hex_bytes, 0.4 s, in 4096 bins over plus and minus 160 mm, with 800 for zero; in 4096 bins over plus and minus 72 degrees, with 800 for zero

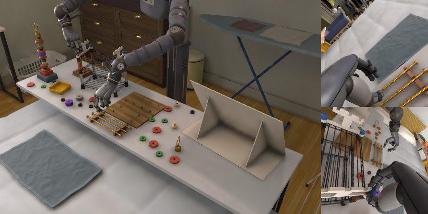R -467 734 1628, 2 100 0, 60 -1 -80, 12, tips 15 33 124, 24 59 125, 6 60 125, -10 43 56, -22 41 51. L -275 868 1262, 0 100 0, 72 0 70, 27, tips 15 -26 124, 24 -68 126, 7 -68 126, -10 -40 66, -21 -39 60. Base. Camera 982, 0 57 82, 100 0 0

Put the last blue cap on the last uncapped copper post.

7FE7FD8AD7EC811801FFF80C80B7FA8008008007FA7F37FC800800800800800800800800800800800800B7E800800800800800800800800800800800800800800800800800800
